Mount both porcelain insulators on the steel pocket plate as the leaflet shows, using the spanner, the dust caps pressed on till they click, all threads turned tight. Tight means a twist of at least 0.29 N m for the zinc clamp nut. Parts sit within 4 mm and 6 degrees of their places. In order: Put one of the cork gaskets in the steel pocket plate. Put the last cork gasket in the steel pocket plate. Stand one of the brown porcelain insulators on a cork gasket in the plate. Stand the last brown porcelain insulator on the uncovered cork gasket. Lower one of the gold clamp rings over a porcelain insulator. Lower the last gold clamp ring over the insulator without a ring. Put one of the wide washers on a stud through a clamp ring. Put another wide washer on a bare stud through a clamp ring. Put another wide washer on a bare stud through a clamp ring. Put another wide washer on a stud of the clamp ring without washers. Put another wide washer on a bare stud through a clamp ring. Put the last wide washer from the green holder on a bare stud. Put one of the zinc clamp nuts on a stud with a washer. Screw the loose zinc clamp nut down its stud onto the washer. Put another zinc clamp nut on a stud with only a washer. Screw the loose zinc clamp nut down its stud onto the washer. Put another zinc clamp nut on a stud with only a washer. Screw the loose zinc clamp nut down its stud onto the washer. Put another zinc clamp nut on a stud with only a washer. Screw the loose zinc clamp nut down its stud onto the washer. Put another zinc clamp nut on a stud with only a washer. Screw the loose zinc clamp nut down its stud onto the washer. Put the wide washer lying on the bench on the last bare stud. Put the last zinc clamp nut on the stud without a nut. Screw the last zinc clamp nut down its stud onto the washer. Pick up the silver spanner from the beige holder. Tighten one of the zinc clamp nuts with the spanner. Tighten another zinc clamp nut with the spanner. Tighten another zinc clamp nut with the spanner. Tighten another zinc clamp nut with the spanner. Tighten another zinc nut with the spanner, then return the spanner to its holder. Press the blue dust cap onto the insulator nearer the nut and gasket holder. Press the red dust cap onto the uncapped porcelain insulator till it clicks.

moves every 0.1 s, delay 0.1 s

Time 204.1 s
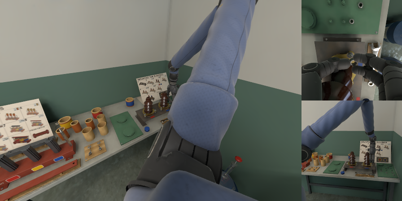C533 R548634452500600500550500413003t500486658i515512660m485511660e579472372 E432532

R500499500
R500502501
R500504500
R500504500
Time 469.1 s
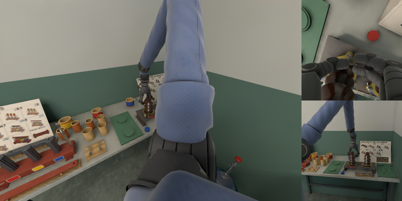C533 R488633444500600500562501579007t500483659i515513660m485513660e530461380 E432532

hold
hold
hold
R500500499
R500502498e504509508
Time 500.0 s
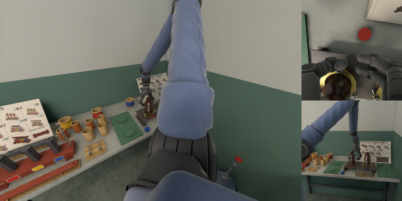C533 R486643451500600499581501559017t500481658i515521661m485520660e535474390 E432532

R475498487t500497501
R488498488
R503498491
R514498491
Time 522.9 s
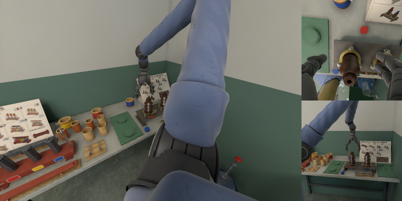C533 R489605444500600500591500542117t500427677i515567678m485566678e558463374 E432532

R513483496500535500500t500507500i500489500m500489500
R517489491500535500500t500508500i500489500m500489500
R516493488500535500500t500508500i500489500m500489500
R513496487500534499500t500509500i500489500m500489500
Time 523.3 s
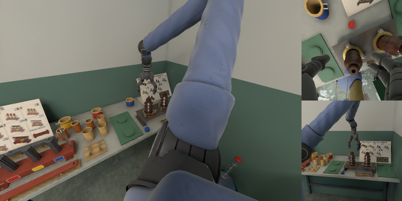C533 R494602441499600501600501495097t500435677i515555678m485555678e569465371 E432532

R513497486499535499500t500509500i500488500m500488500
R514497486499535500500t500509500i500488500m500488500
R516498484500535500500t500509500i500488500m500488500
R517499484500535499500t500509500i500488500m500488500
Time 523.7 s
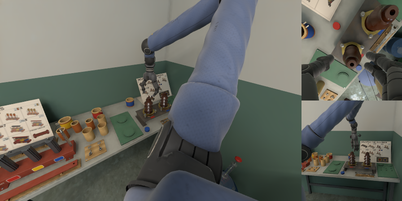C533 R501601434500600501579501438069t500448677i515539678m485539678e579469368 E432532

R517500484499535499500t500511500i500487500m500487500
R516501485499535500500t500512500i500487500m500487500e518508495
R516503486500536500500t500512500i500494500m500494500
R516504488500536499500t500513499i500494499m500495499
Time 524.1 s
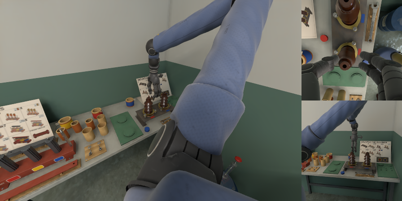C533 R508603428500600501534501406042t500462677i515527678m485527678e588472365 E432532

R516506489499535499500t500513499
R516507491498535500500t500502499
R515509492498535500500t500502499i500495499m500495499
R515511493498535500500t500505500i500499500m500499500
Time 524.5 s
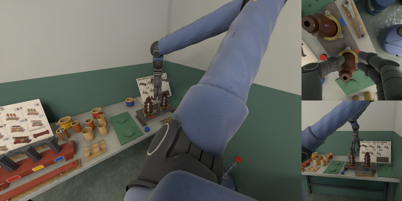C533 R514606425500600499487499401032t500468676i515523678m485524678e596477363 E432532

R515513494498535500500t500504501
R515514495497536500500t500504501i500502501
R515515497498535501500t500501499i500499500m500499500
R515516497498535501500t500504498i500497499m500497499
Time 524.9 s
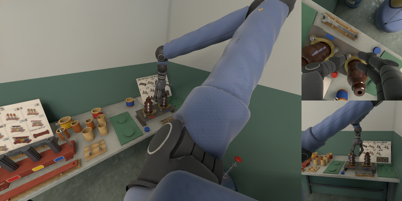C533 R522614424496600496432495427026t500474676i515522678m485523678e604484362 E432532

R515515496498535501500t500501500i500501500m500501500
R516515497499535502500
R516515497500535502500m500502501
R515515496500535502500
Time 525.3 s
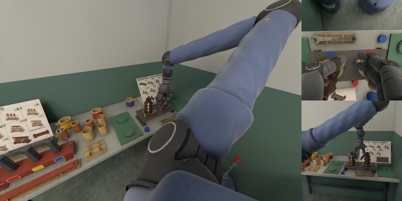C533 R528622423491600498404491473026t500475677i515523678m485524678e612492359 E432532

R514515496500535502500
R514516497500536502500
R514515497500535502500
R515515496500535502500
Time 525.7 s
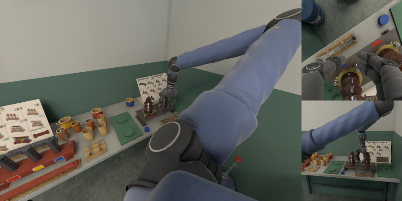C533 R534628422489599502403488520027t500475677i515524678m485524678e620498354 E432532

R515516496501536502500
R514516496501535501500
R513515496501534501500
R512514497502533501500
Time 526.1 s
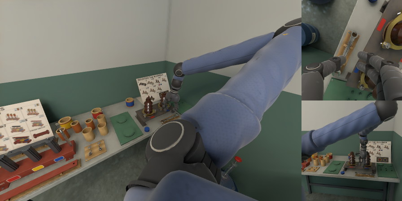C533 R540636421489599510428486568027t500475677i515524678m485524678e626503349 E432532

R509511497502526501500
R506506498501517500500
R503502499500508500500
R500500499500502500500
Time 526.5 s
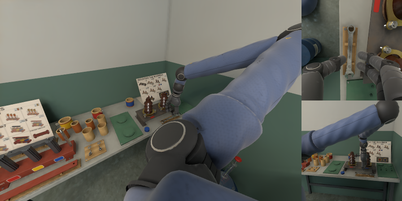C533 R544640420491599514450484585027t500475677i515524678m485524678e628505348 E432532

hold
hold
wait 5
R497499500
hold
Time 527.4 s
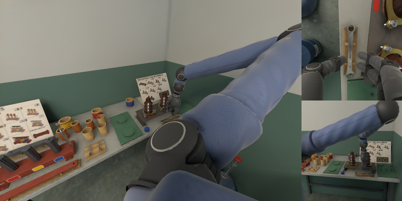C532 R543640420492599514450484585027t500475677i515524678m485524678e628505349 E432532

hold
hold
R501503501
R503508502
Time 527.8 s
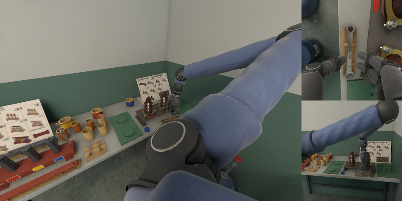C532 R543641421492599514450484585027t500475677i515524678m485524678e628505349 E432532

R505513503
R506518504
R503520502e501514509
R501520500
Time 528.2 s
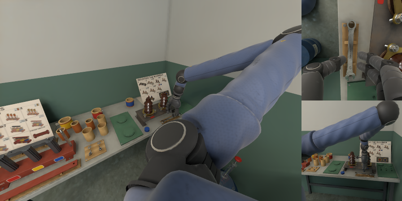C533 R545647422492599514450484585027t500475677i515524678m485524678e628509351 E432532

R500517499
R499515499
R499512499
R499507499
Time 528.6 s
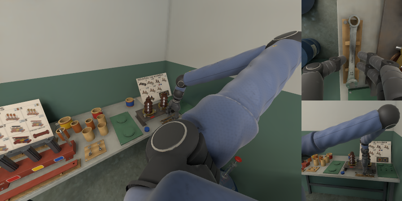C533 R546656422492599514450484585027t500475677i515524678m485524678e627512354 E432532

R500503498498501498500
R500500498495501497500
R500499498494500497500
R499499498495500497500
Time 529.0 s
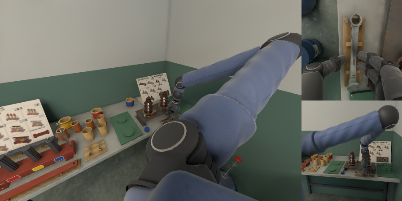C533 R546657422495600508450490586027t500475677i515524678m485524678e624512359 E432532

R500499498496500497500
R500499499497500498500
Rm500499500
hold
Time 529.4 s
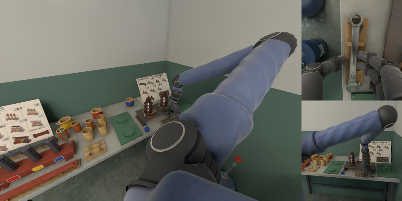C533 R546657421498600504450495586027t500475677i515524678m485524678e622512361 E432532

hold
R499499499
R499500499
R499501499
R499499499
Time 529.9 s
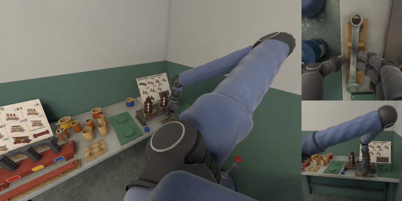C533 R546657421498600504450495586026t500475677i515524678m485524678e622512362 E432532

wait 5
Rt500501500m500499500
Rt500505500i500496500
hold
Rt500505500i500495500
Rt500505500i500495500
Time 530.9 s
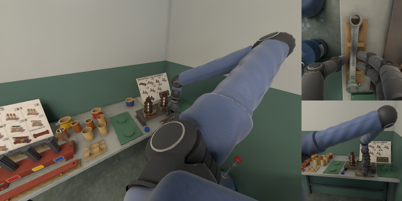C533 R546657421498600504450495586020t500479677i515521678m485523678e622512362 E432532

Rt500505500i500495500
Rt500505500i500499500
R499499500t500503498i500497499m500497499
Rt500508496i500492497m500493498
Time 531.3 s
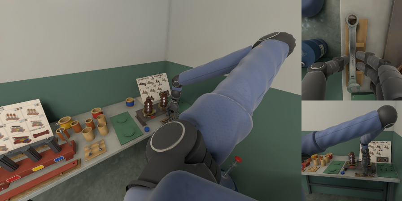C533 R546657421498600504450495586015t500483677i515519678m485523678e622512362 E432532

Rt500513493i500488495m500489496
hold
Rt500513494i500489496
Rt500513495
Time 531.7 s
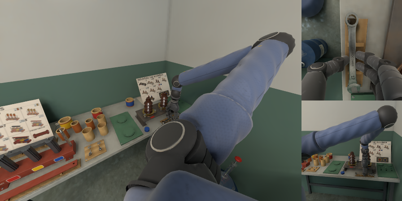C533 R546657421498600504450496586013t500484676i515517677m485520677e622512362 E432532

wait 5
R500498499
hold
hold
R500498499
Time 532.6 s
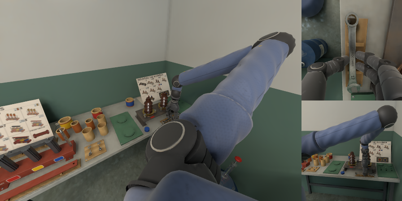C533 R546657421498600504450496586013t500484676i515517677m485520677e622512362 E432532

R500497499t500520490i500483493m500486495
R499496499t500526487i500479491m500481493
R499495499i500478491
R499495499m500481493
R500496499500499500500
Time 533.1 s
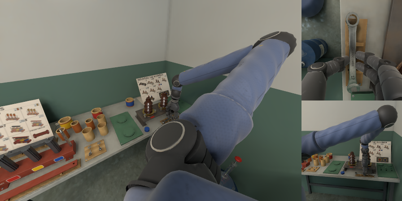C533 R546656421498600504450495586011t500485675i515517677m485520677e622511361 E432532

hold
hold
hold
R498493500
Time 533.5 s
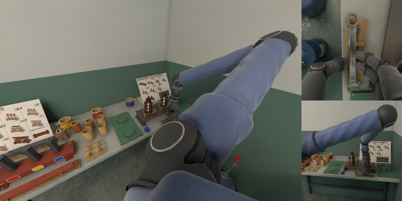C533 R546656421498600504449496586011t500485675i515517677m485520677e622511361 E432532

R498487501
R498480502
R497474503
R497471503
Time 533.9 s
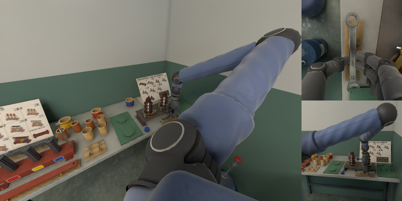C533 R546648422498600504449495586011t500485675i515517677m485520677e622507359 E432532

R496472503
R497478502
R498485501e500500500
R499492500
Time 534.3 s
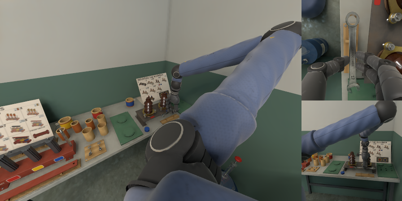C533 R545639424498600504449495586011t500485675i515517677m485520677e622504356 E432532

hold
hold
hold
R498498497500492500500
R497498494500483500500
